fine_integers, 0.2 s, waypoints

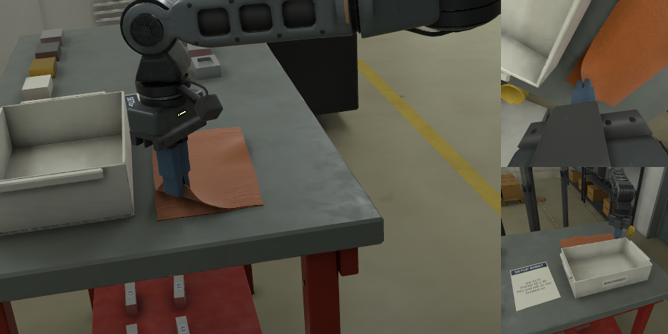R 851 -504 898, -1 -1 -100, -100 0 1, 2. Camera 1514 144 1345, -71 -56 -42, -58 81 -8
85054,-50431,89757,22132,-22115,47,203

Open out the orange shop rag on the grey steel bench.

84844,-50365,90451,21736,-22589,119,102
